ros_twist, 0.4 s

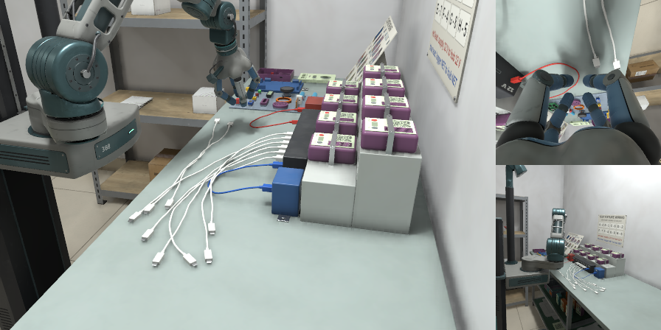R 374 380 904, 10 38 -92, -53 80 28, 30, tips 0 -25 158, 24 0 158, 0 24 158, -25 0 158. Base. Camera 743 -795 1276, -26 86 -44, 96 28 -1

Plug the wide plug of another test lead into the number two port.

twist: {linear: {x: -0.088, y: 0.052, z: -0.057}, angular: {x: 0.06, y: 0.00, z: 0.67}}
gripper: {position: 0.030}
thumb: {thumb_x: 0.000, thumb_y: 0.000, thumb_z: 0.000}
index: {index_x: 0.000, index_y: 0.000, index_z: 0.000}
middle: {middle_x: 0.000, middle_y: 0.000, middle_z: 0.000}
ring: {ring_x: 0.000, ring_y: 0.000, ring_z: 0.000}
cmd_vel: {linear: {x: 0.000, y: 0.000}, angular: {z: 0.000}}
